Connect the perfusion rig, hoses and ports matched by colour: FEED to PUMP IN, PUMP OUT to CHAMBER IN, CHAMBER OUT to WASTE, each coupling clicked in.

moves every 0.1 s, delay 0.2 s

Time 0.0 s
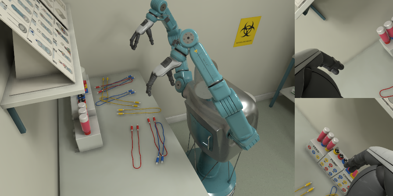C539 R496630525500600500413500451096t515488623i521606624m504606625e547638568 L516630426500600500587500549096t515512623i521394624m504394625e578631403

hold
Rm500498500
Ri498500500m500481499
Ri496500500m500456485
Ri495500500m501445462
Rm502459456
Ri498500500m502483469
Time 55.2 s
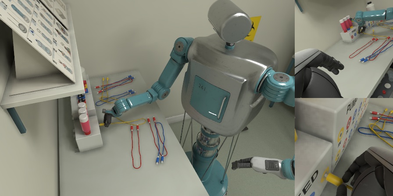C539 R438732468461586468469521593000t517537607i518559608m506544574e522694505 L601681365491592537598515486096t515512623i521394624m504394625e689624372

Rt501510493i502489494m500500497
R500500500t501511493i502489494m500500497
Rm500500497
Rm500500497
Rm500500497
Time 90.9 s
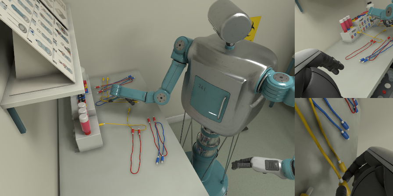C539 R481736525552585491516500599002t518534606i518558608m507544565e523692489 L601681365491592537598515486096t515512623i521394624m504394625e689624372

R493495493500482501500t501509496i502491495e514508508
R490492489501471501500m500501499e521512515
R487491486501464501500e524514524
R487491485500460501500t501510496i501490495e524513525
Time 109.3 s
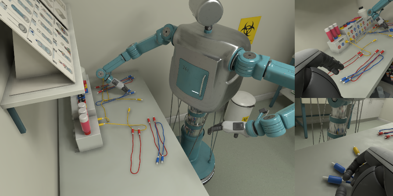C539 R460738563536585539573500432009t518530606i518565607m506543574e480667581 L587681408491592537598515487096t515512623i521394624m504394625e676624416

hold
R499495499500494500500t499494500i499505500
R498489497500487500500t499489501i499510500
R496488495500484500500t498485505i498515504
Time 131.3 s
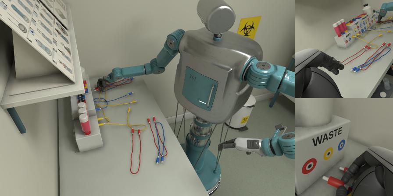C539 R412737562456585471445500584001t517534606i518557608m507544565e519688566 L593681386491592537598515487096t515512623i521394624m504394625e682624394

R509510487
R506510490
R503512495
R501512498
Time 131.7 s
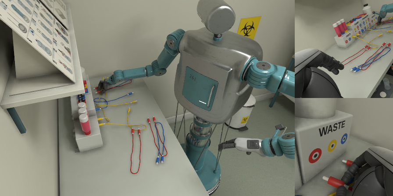C539 R415740558456585471445500584002t517534606i518557608m507545563e522691563 L593681386491592537598515487096t515512623i521394624m504394625e682624394

R500508500
hold
hold
hold
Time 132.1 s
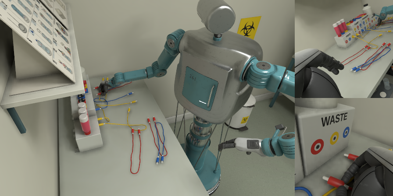C539 R415743557456585471445500584000t517535606i519556608m507545563e522691562 L593681386491592537598515487096t515512623i521394624m504394625e682624394

Rt501507497i501494497
hold
Rt501504498i501496498m500500502
R500501500t500497501i499505501m500500504
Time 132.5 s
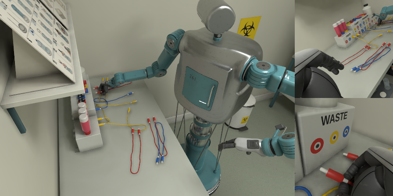C539 R415744557456585471445500584000t518540604i520551605m507545563e522691562 L593681386491592537598515487096t515512623i521394624m504394625e682624394

Rt500490502i498513502m500500508
Rt500488503i498514502m499501508
Ri498512502m499500506
R500500501t500496500i499509501m499500504
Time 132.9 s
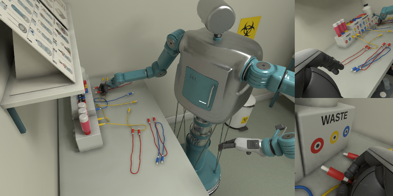C539 R415743557456585471445500584006t518532606i518561607m507545570e522692562 L593681386491592537598515487096t515512623i521394624m504394625e682624394

R501498502i499506501m500500504
R503495503i499505501m500499505
R506491504i499502501m500499504
R508487505i500498500m500499501
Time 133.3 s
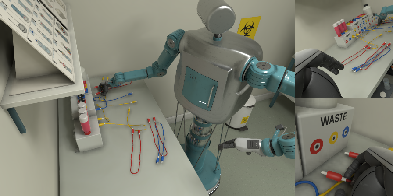C539 R416743558456585471445500584013t518528606i517569608m506544575e523691563 L593681386491592537598515487096t515512623i521394624m504394625e682624394

R508487505i501496500m500500498
R506489504m500500498
R504494502m500500498e503497508
Re501497505
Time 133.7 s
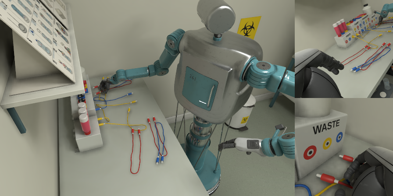C539 R419738560456585471445500584012t518528606i518567608m506544575e526691566 L593681386491592537598515487096t515512623i521394624m504394625e682624394

hold
hold
hold
R495501501500499500500
R490501503
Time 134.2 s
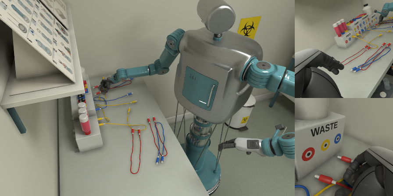C539 R419737560456585471445500584011t518528606i518566608m506543574e526690567 L593681386491592537598515487096t515512623i521394624m504394625e682624394

R488502504500498500500
R489502503
R493501501
hold
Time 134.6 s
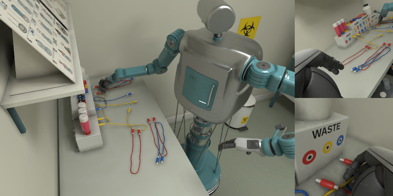C539 R415738561457585470443500582012t518528606i518566608m506543574e522689567 L593681386491592537598515487096t515512623i521394624m504394625e682624394

hold
hold
R493500501
R486500502
R484503502
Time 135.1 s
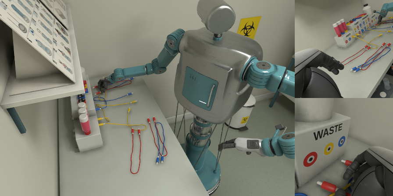C539 R414738561456585470443500582012t518528606i518566608m506543574e521689567 L593681386491592537598515487096t515512623i521394624m504394625e682624394

R488507502500501500500
R493507501
R497505500
R501504498
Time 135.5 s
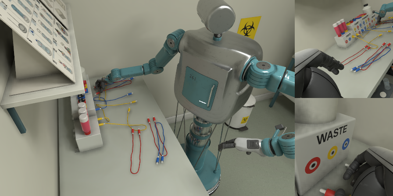C539 R409740562456585470444500583012t518528606i518566608m506543574e515688564 L593681386491592537598515487096t515512623i521394624m504394625e682624394

R503503495
R504504494
R504507494
R504509495
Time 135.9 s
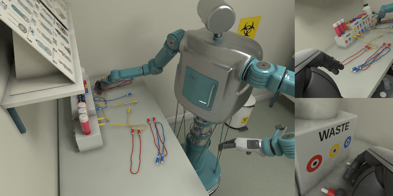C539 R409741561456585471444500583011t518529606i518566608m506543574e516688563 L593681386491592537598515487096t515512623i521394624m504394625e682624394

R504510496t499499502
R503510497t498497503
R502510498t497496504
Rt496494505
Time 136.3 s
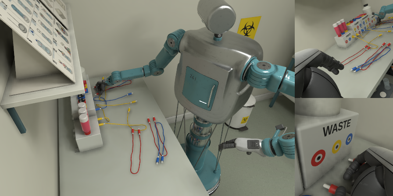C539 R410742559455585470444499583009t519531603i518566608m506543574e517689562 L593681386491592537598515487096t515512623i521394624m504394625e682624394

hold
R501510500t495494505
hold
Rt498498502
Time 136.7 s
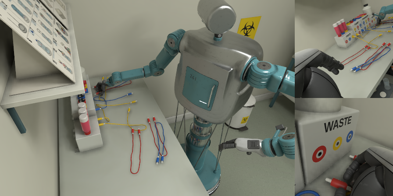C539 R411744558456585471444500583011t518528606i518566608m506543574e517690562 L593681386491592537598515487096t515512623i521394624m504394625e682624394

R501504499
R501502500499500501500t499498502
R502498500497501505500
R504493501494502509500t499498501
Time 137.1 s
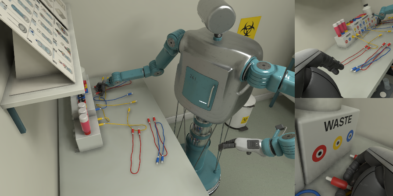C539 R410743558456585470444500583012t517528607i518566608m506543574e517690562 L593681386491592537598515487096t515512623i521394624m504394625e682624394

R507488504492503513500
R509487507492503514500t501501499
R509491507493502512500
R506496504495501508500t501502499
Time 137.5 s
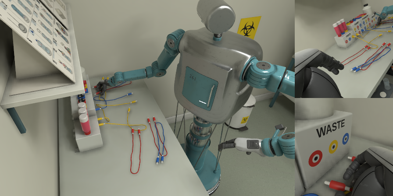C539 R412739559444575464447500585013t516526608i518566608m506543574e525692562 L593681386491592537598515487096t515512623i521394624m504394625e682624394

R502499501t501501499
hold
hold
R500500500
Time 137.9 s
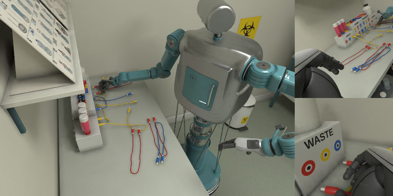C539 R414737561437567461448500585012t517528607i518566608m506543574e529693562 L593681386491592537598515487096t515512623i521394624m504394625e682624394

R500501500
R497506498500499500500
R493511495500497500500
R491513494
R492512495
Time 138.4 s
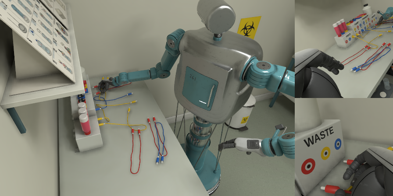C539 R413740560438567460446500584012t517528607i518566608m506543574e527693561 L593681386491592537598515487096t515512623i521394624m504394625e682624394

R494509496
R497507497
Rm500500501
R499505499
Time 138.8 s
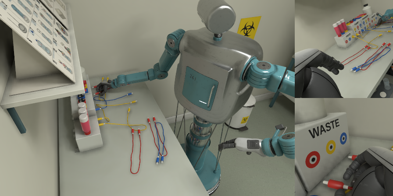C539 R410743558437567460446500584012t517528607i518566608m506543573e524693558 L593681386491592537598515487096t515512623i521394624m504394625e682624394

Rm500500502
hold
hold
hold
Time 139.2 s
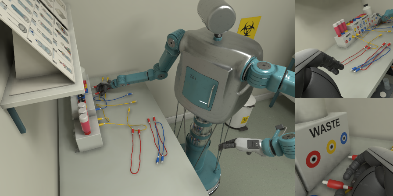C539 R410743558438567460446499584012t518528607i518566608m506543573e524693558 L593681386491592537598515487096t515512623i521394624m504394625e682624394

R498505497499499500500t500501500m501501502
R496505495
R495505495m500501503
R496505495499499499500
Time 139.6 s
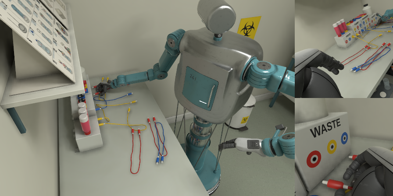C539 R409743558438567460445499584011t518529607i518566608m507543574e523693558 L593681386491592537598515487096t515512623i521394624m504394625e682624394

hold
R498505498499499500500t500499500
hold
hold
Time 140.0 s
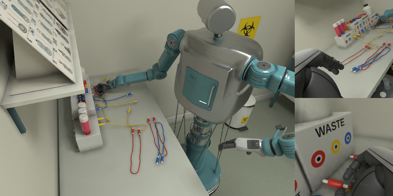C539 R408743557438567460444499583011t518529606i518566608m506544575e522693558 L593681386491592537598515487096t515512623i521394624m504394625e682624394

Rm500500501
R500503499e500498505
R500499499t499499500e501498508
R502495500499499500500t500499500e503498509
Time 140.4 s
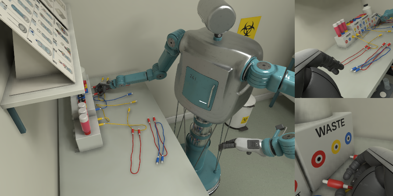C539 R408743557438567459444499583011t518529606i518566608m506544575e522693558 L593681386491592537598515487096t515512623i521394624m504394625e682624394

R504490502e506497511
R505488504499499500500t500501500e507497512
R505489504t500501500m500500499
R504493503500499500500
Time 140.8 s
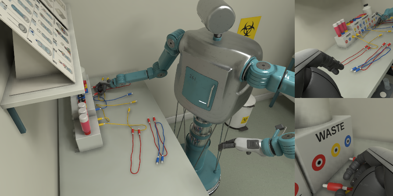C539 R410739557439567458443500582012t517528606i518566608m506544575e524692563 L593681386491592537598515487096t515512623i521394624m504394625e682624394

hold
hold
hold
R491499494500498500500
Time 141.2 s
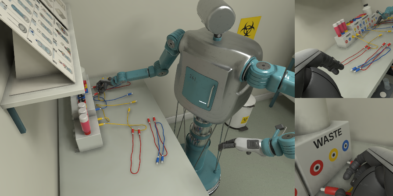C539 R411737558439567458443500582011t517529606i518566608m506544575e525692564 L593681386491592537598515487096t515512623i521394624m504394625e682624394

R484498488500496500500
R483502488500496500500
R488510491
R493513496
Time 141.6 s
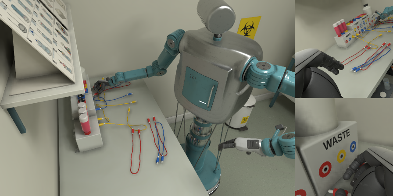C539 R406737554441567455439500580011t517529606i518566608m506544575e520690563 L593681386491592537598515487096t515512623i521394624m504394625e682624394

R499514499
R503511502
R506508504
R507506505
